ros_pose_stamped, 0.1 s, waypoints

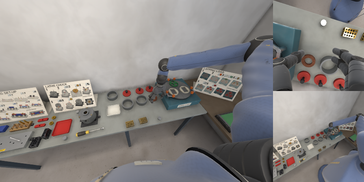R 631 -326 168, 1 -1 -100, -21 98 -1, 87, tips 0 -56 177, 15 54 178, -15 54 178. Base. Head -12 46. Camera 135 -25 850, 68 -14 -72, -21 -98 0
pose: {position: {x: 0.6310, y: -0.3259, z: 0.1679}, orientation: {x: -0.106, y: 0.994, z: -0.003, w: 0.005}}
gripper: {position: 0.0869}
thumb: {thumb_x: 0.0000, thumb_y: -0.0556, thumb_z: 0.1766}
index: {index_x: 0.0152, index_y: 0.0538, index_z: 0.1780}
middle: {middle_x: -0.0152, middle_y: 0.0539, middle_z: 0.1782}
base: {forward: 0.0000, left: 0.0000, turn_left: 0.000}
head: {pan: -0.211, tilt: 0.803}

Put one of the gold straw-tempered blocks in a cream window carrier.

pose: {position: {x: 0.6138, y: -0.3015, z: 0.1584}, orientation: {x: -0.098, y: 0.995, z: 0.001, w: 0.005}}
gripper: {position: 0.0872}
thumb: {thumb_x: 0.0000, thumb_y: -0.0547, thumb_z: 0.1771}
index: {index_x: 0.0152, index_y: 0.0542, index_z: 0.1780}
middle: {middle_x: -0.0152, middle_y: 0.0536, middle_z: 0.1773}
base: {forward: -0.0005, left: 0.0006, turn_left: 0.000}
head: {pan: -0.208, tilt: 0.804}
